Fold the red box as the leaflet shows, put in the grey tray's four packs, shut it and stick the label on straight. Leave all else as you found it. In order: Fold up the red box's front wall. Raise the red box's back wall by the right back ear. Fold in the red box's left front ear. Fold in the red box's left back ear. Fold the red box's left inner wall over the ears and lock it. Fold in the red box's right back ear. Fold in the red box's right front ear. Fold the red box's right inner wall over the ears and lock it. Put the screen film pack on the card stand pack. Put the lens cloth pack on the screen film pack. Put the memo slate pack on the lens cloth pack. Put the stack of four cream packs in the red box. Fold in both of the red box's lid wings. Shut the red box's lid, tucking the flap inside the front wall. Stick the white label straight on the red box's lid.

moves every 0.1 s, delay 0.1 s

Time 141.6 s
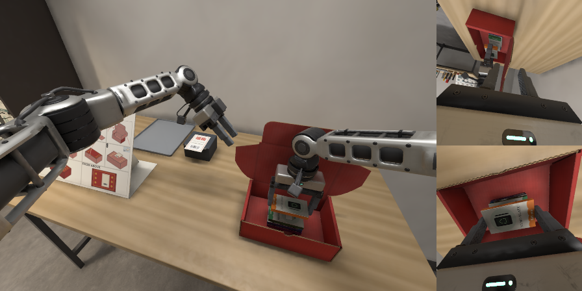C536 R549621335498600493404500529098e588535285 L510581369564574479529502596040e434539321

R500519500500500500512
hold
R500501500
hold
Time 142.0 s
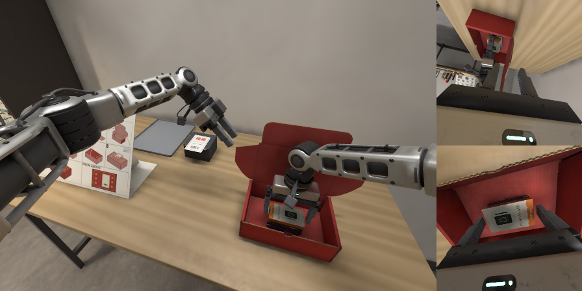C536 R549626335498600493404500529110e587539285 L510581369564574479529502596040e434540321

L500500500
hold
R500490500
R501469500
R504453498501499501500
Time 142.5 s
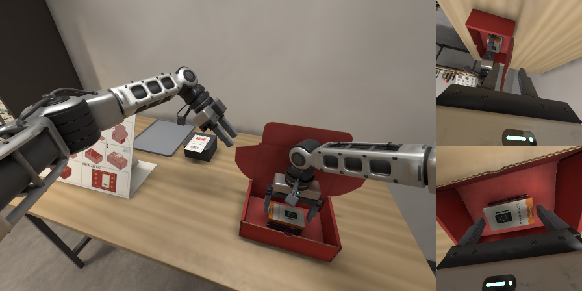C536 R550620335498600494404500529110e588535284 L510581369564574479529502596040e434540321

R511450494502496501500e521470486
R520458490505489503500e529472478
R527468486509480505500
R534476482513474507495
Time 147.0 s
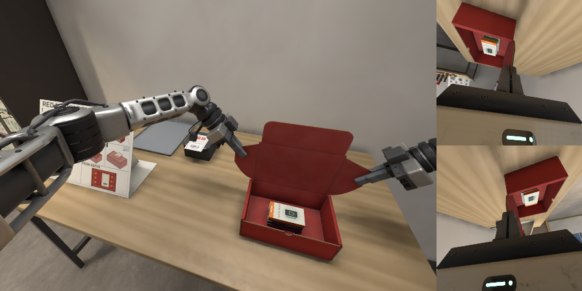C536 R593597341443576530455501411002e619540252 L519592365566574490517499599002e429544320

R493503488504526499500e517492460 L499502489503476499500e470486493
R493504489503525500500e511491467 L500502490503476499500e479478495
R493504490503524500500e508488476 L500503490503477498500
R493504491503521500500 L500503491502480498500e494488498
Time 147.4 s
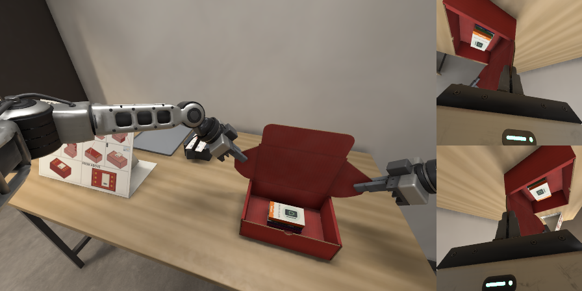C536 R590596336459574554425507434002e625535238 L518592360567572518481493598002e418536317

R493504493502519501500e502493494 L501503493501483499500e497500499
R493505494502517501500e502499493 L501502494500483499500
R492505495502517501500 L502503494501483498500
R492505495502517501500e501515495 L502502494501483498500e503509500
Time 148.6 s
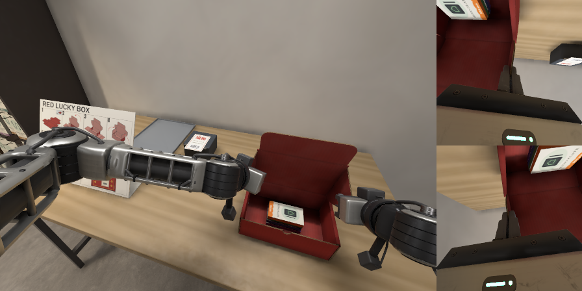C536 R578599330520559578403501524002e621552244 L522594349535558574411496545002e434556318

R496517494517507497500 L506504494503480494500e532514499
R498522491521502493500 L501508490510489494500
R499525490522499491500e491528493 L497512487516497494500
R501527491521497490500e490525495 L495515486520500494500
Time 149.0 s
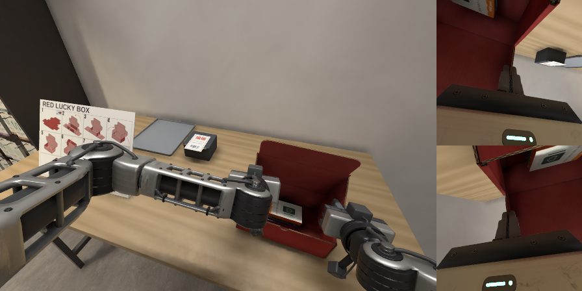C536 R575603328530532590405497532003e617563243 L523596346522545587403501524003e442564316

R502525493516496491500 L495517487521501494500
R503517496506498494500 L496518489522503496500
L496514493519504497500
L498507496512503499500
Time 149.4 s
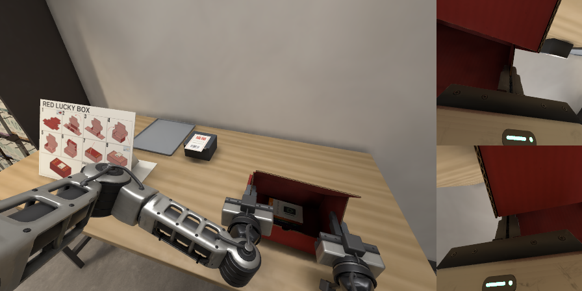C536 R575609325528509596404500528003e615569242 L521604341527514595404501527003e443572311

hold
hold
hold
L498501491501500499518e502501499
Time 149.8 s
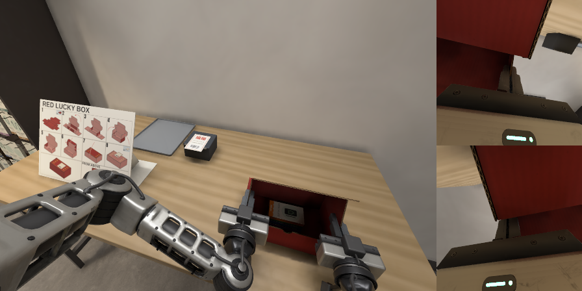C536 R575610325527509596404501527002e615569242 L521605340529509595404499529002e443573311

L495502481e502504497
L494503476
R501503501499501500500 L493504477e496513491
L493504478e493517488
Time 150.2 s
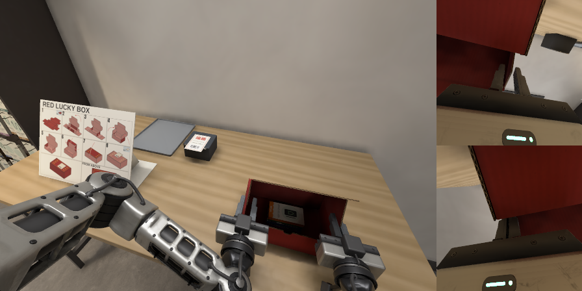C536 R575610325527510596404501527002e615569242 L519606332529508595404500529020e443576309

L489503480500500501500e486517487
L472495491500502503500e466503493
L456486504498505507500e446481503
L459475512495511515500e441456512
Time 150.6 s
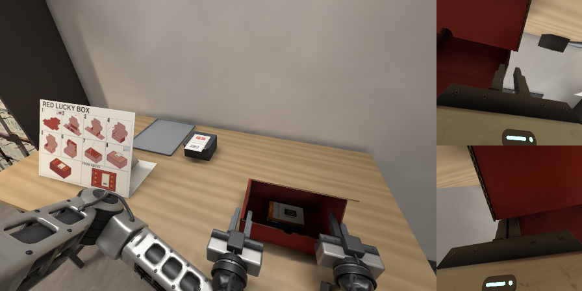C536 R575610325527510596404500527002e615569242 L510605326531509595405497531020e429577307

L474466513493515524500e449441515
L494459512496511527500e478447516
L507460510499505527500
L510471508491501526500e515478514
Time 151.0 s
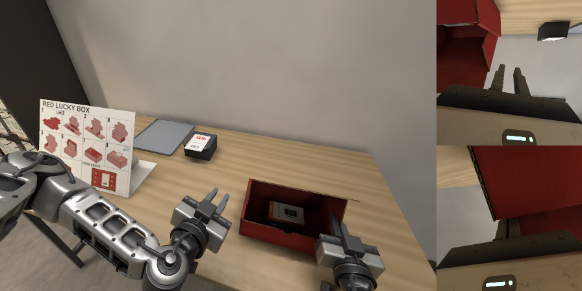C536 R575610325527510596404500527002e615569242 L502590331539528588417469547020e418555313

L507483505481501523540e510488508
L508485504481512516540e490483500
L512482504486523510527
L519477506491525512500
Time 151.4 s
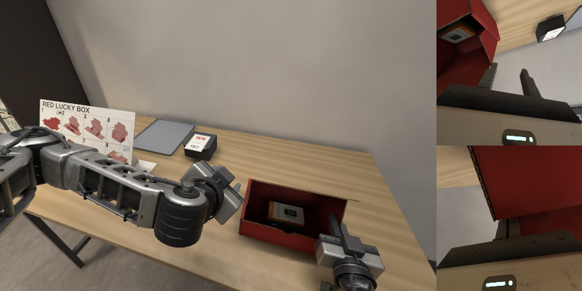C536 R575610325527510596404500527002e615569242 L505581333537556574435459564060e415547314

L529475506494523519500
L539481504493522525500
L543488502491521528500
L546494501489520529500
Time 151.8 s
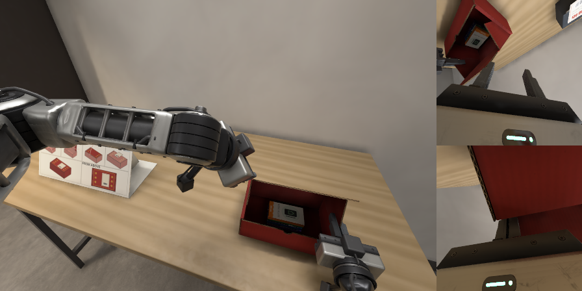C536 R575610325527510596404500527002e615569242 L517572335541572555469454583061e423535319

L548497499489519529500
L546501498490519528500
L541504498491518525500
L531510497494512516500
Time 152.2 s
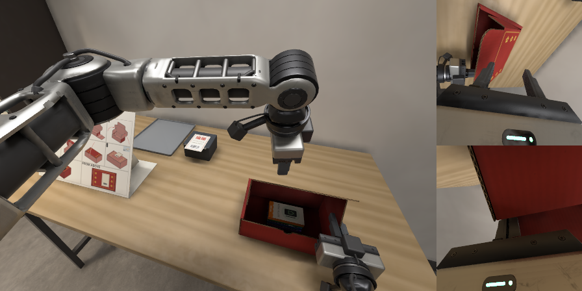C536 R575610325527510596404500527002e615569242 L539570335515594531517467593061e462523320

L520517495497505507500
L508523491497501502500e512508497
L500526486494499501500
L496526487491499502500
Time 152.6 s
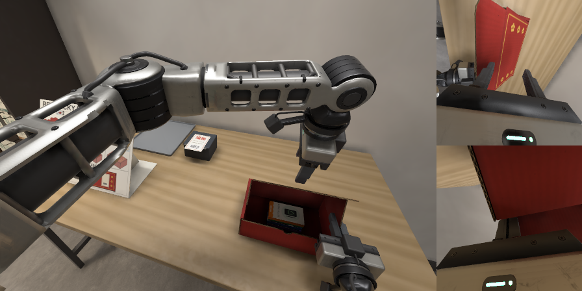C536 R575609325527510596404500527002e615569242 L546577331507597523528476593061e471526318

L496527490488500503500
R502500501 L497526492489500503500
L497524491492500503500
L498522495501500500500
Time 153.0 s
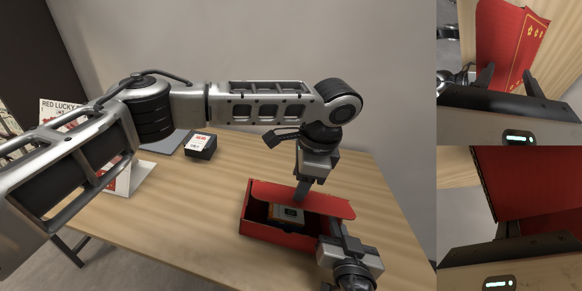C536 R575610325527510596404501527002e615569242 L545586327503600509528490596061e471531317

L500521502512500497500
L502522509
L503522514500500500500
L504520516490500503500
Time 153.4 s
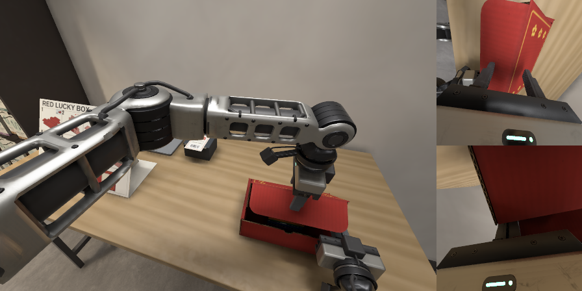C536 R575610325527510596404501527002e615568242 L546594329505599516528483595061e472536318

L503516515483500505500
R498499498500500501518 L502512513482500505500
R495499489 L501508508490500503500
R493499480
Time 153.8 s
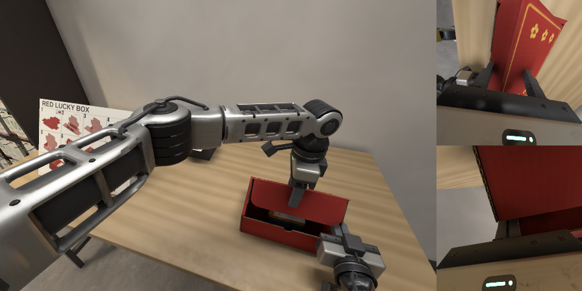C536 R576610325529512595404501529007e615568242 L547599333499600495529505596062e479540314

R493501477
R493502477e500502493
R493502477e500501494 L499504502499499501500
R498500478 L499505501500499501500
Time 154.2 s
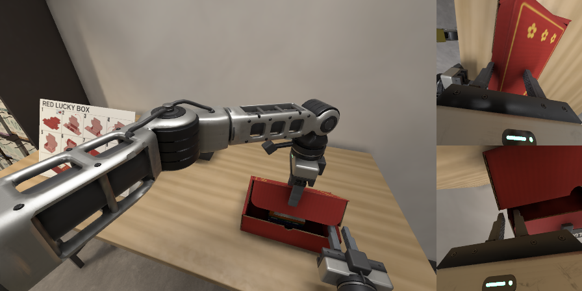C536 R573610316528511595404500528020e616570238 L547600334498600493529507596062e481540313

R518496479 L498509499504499499500
R536492482497500500500 L497513496507500498500
R537489489486500503500 L497515496508500498500
R528488495476500507500 L497516496507499498500
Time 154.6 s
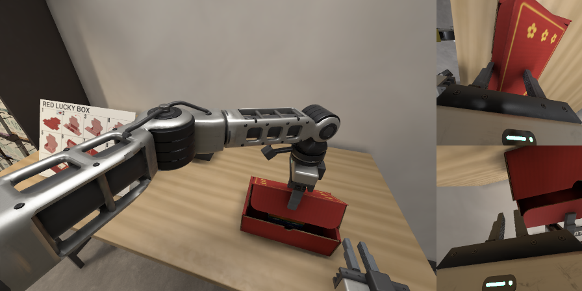C536 R582608306528516595404501528020e623559226 L547602332500600501529500596063e477542315

R521486499474498509500 L497515497507499498500e491501504
R519486499475496510500 L497515497507500498500
R517486500477499509500 L497513498507500498500
R515488500478502506500 L497515498506499498500
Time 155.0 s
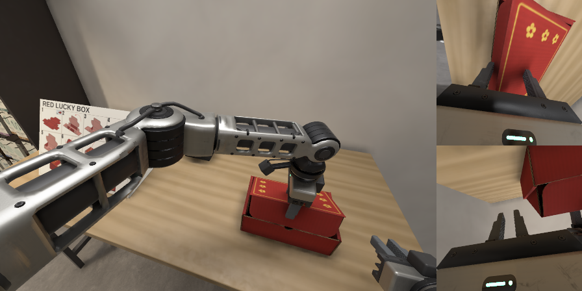C536 R591602305521552583403499525020e627542214 L546606331504599512528487595064e473541317

R511491500480503504500 L497517496504499499500
R506496500488502502500 L496518492498500501506
L494518488492500503510
L493519484488500504506
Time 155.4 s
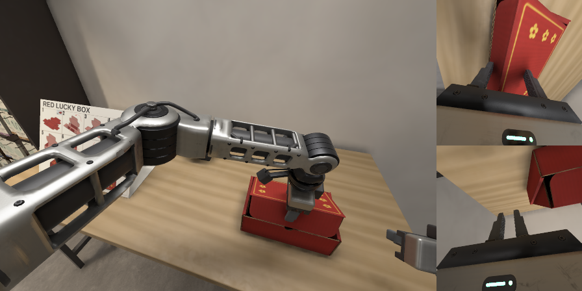C536 R595598305520570569404500528020e627539214 L546607330507598520528479594066e472541317

L494520485486500505507
L493523483484500506500
L493527483483500506521
L494530486482500506500
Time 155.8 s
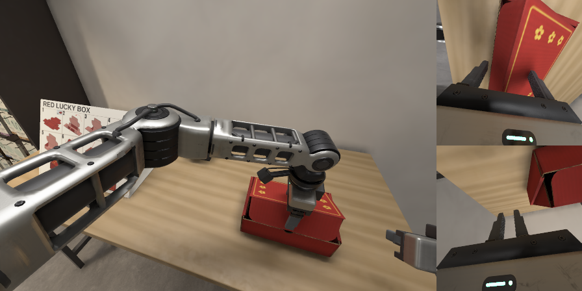C536 R595598305520570569404500528020e628540214 L546607327503599510528489595098e473543317

R502502502 L494532489481500506500
L494534489480501507500
L501502502500500500500
R501502503
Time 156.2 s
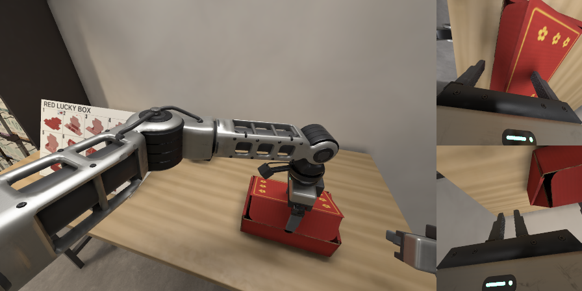C536 R595598305520570569404500528020e628540214 L546607328502600504528495596098e474542317

hold
L499502499
hold
hold
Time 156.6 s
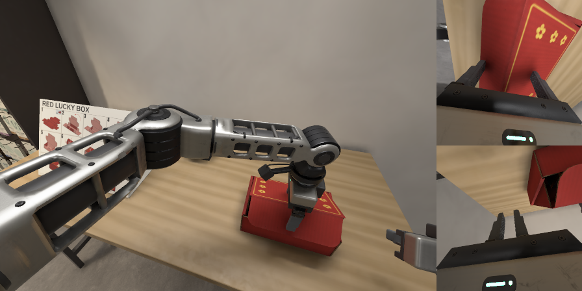C536 R595598305520570569404500528020e627539214 L546607327503600507528493596096e473543316

L499502500498500501503
R495504504503498499480 L499499500
R483514515512492498500 L499493499498500501497
R472521524519488497500 L499486498498500500492
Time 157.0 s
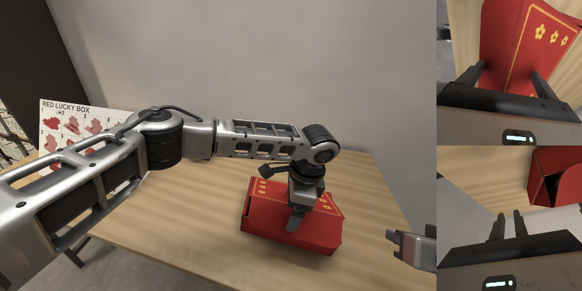C536 R593599307519567572403500526000e627542216 L546606327502600504528495596099e474542316

R469523525520487497500 L499484497498500501500
R471520521518488498500 L499484497498501501483
R477516516515490498500 L500486497498501501500
R484512511510493499500 L499487498498500501482
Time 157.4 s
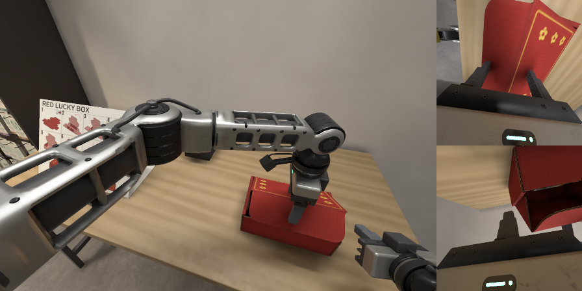C536 R581609316507544590400499508000e625553225 L545600326501600501528499596075e473539316

R492511506505497499500 L499490498
R498512502 L500493498499500500505
R501513500e498504505
R501510499 L500499500
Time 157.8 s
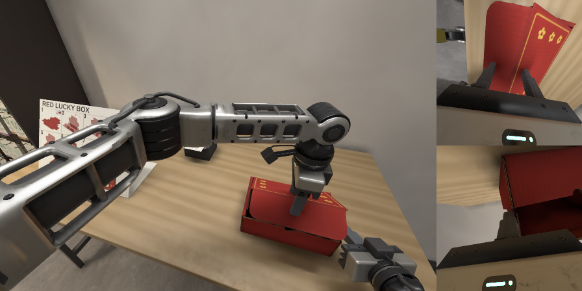C536 R578613319503537593400500503000e623557227 L545596325500600499528501596061e473538317

R501509499
hold
hold
R500509498
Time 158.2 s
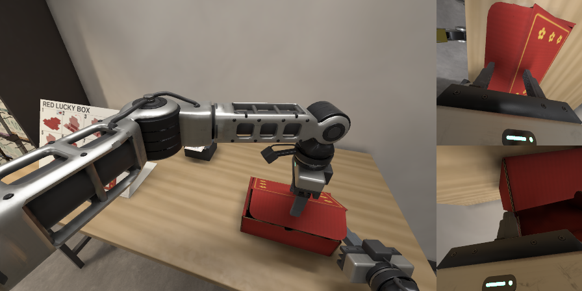C536 R578614319503535594400500504000e623557228 L545596325500600499528501596061e474538317

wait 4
L501501501
hold
L501501501
hold
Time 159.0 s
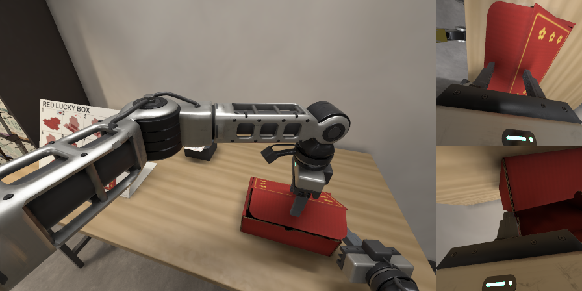C536 R578614319503535594400500504000e623558228 L545596325500600499528501596061e474538317

hold
L500502500511500498500
L499504498522500494500
L498504497526500492500e488488505
L499503498526500492500
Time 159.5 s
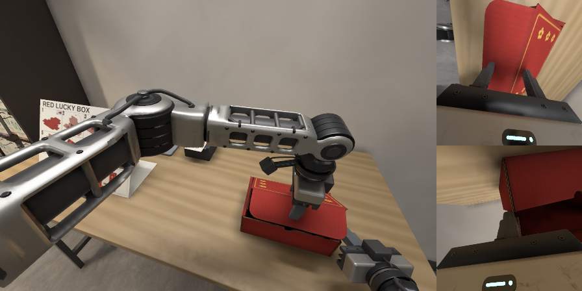C536 R578614319503535594400500504000e623558228 L545597324507597525527474593061e470535318

L500505501527500492500
L501507504527500492500
L503508508521500493500
L504509512512500496500
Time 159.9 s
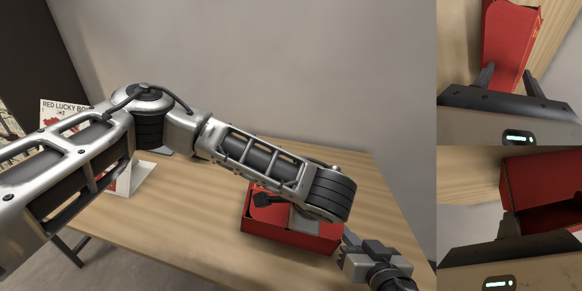C536 R578614319503535594400500504000e623558228 L545599325518579558523439576062e471534318

L504510514496499502500
L504510514482499506500
L504509515475500508500
L504508514473500508500
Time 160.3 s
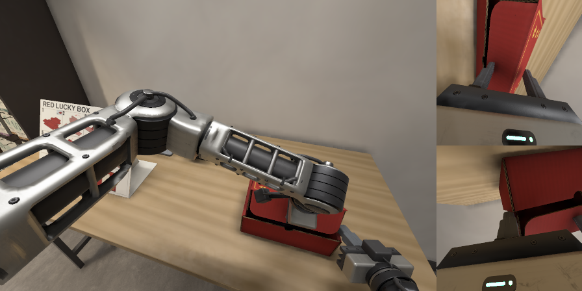C536 R578614319503535594400500504000e623558228 L546603329513587547525451584062e471536318

L504508514472500508500
L504507512473500507500
L502505508483500504500
L501504503493500501500
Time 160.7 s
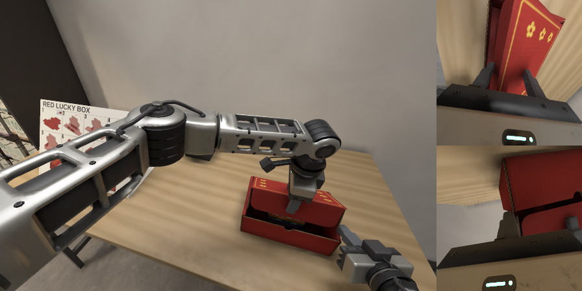C536 R578614319504535594400500504000e623558228 L548605334503600509528490596062e476541316

hold
hold
L500510500502500500500
L498516498504501499497
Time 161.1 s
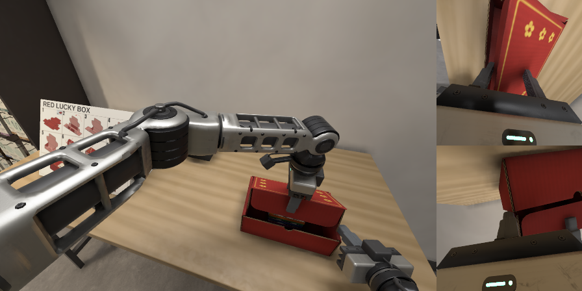C536 R578614319503535594400500504000e623558228 L548606334503599510528489595063e476541316

L498519496505501498508e493503503
L498518496504500498500
L499512499
hold
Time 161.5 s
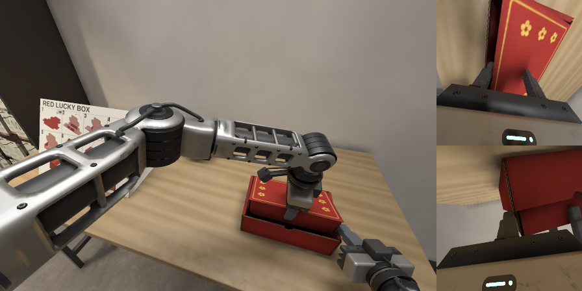C536 R578613319503535594400500504000e624557228 L547610332506598518528481594062e474542317

L500505501
R501501501500500500500 L501501501500500500500
hold
hold
hold
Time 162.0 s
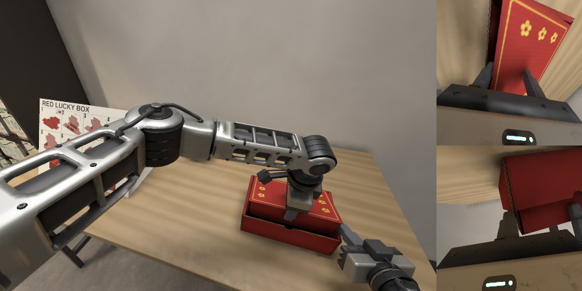C536 R578613319503534594400500504000e623557227 L547610332506598519528480594062e473541316

R500502500
R500503500 L500502499498500500500
R500507500 L498504495495500501500
R500509500 L497506492492500502510
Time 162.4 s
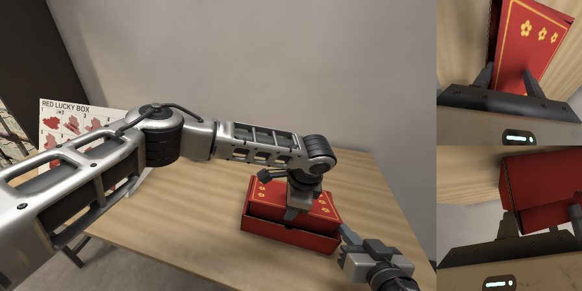C536 R578613319503534594400500504000e623558228 L547610332506598518529481594062e473542317

L497507491490500503500
L497507491490500503511
L497508489489500504500
L498508491489500504511
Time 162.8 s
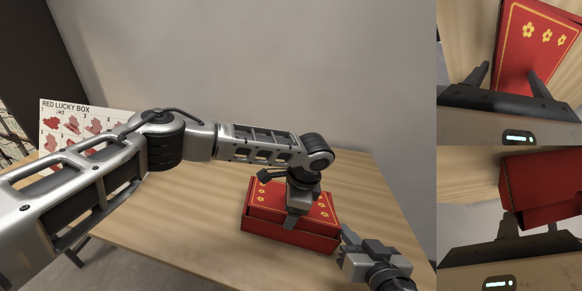C536 R578613320504533594400500504000e623558228 L546612329502600506529494596084e475544316

L499508494490500503500
R503503497494501501500 L500508498490500503500
R510489494489502502500 L500507499490501503500
R519476490485504502500 L500505499491501503500
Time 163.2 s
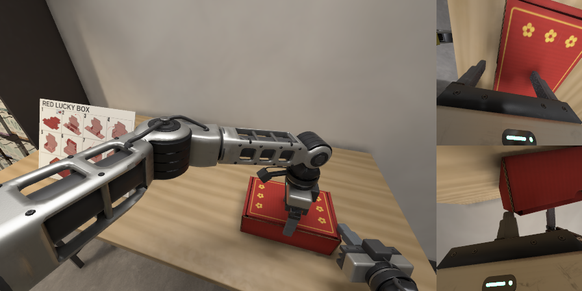C536 R578613319504537593400499504000e624555226 L545615327498600492529508595095e478547313

R527472484484504502500 L500505499
R531478479483504502500 L500508498
R533480478484504503500 L500508498498500500500
R527484482487504503500
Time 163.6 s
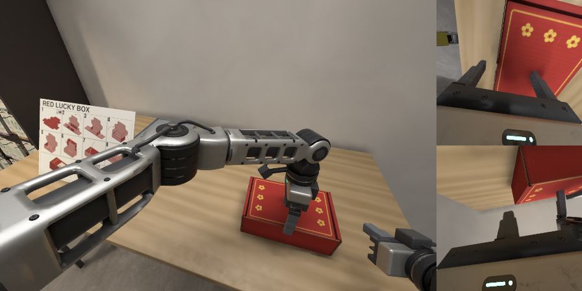C536 R590602311508558581401499511000e627541213 L545614327496599488529513595095e480548313

R514492490493502502500
hold
hold
hold
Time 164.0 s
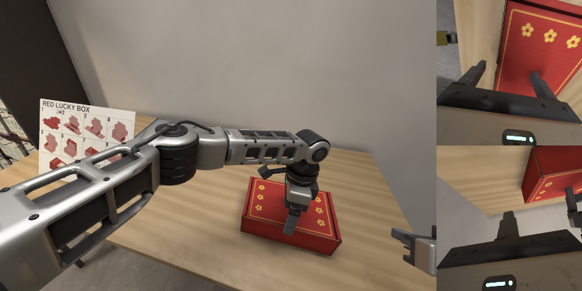C536 R596598307509565576401497514000e627538209 L545614327496599488529512595095e480548313

R501501501
L498498500499500500500
L493476506505500498500
L483460517511500496500e468472518
L471464530514501495500e457472518
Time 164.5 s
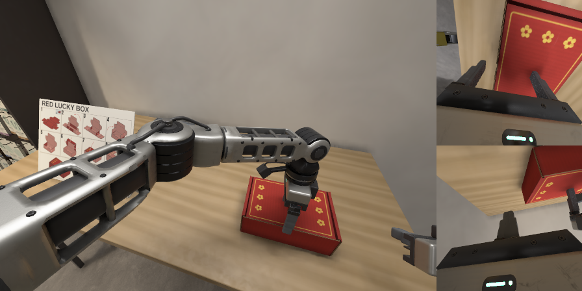C536 R595598307509565576401497514000e626538208 L543608329499600494529506596096e472541317

L461480539514500496460e453481515
L457491545513500496460e451488511
L456496546513500496460
L456496546513500496467
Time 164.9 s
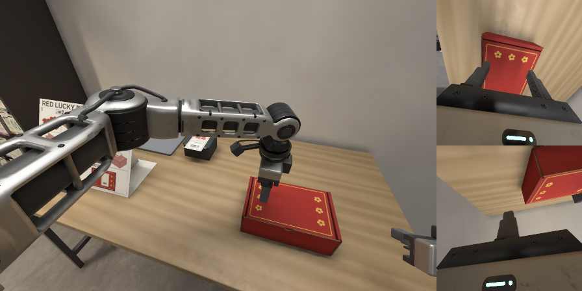C536 R596598307509565576401497514000e627538208 L529600343504599513529486595063e456536321

L456497545513500496500
L457497546513500496500
L457497546513501496500e460497495
L456497546513501496500
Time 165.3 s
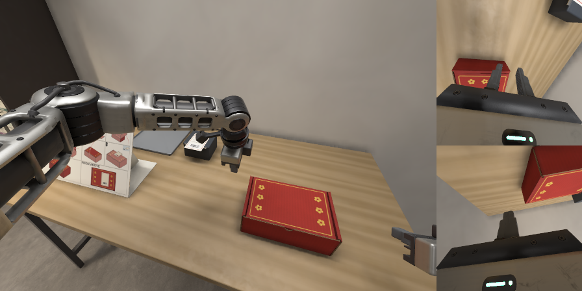C536 R596598307509565576401497514000e627538208 L507598366511593534527464589030e433535321

L456496546513500496500
L456498545512500496500
L458497544512500497500
L461497541512500497500
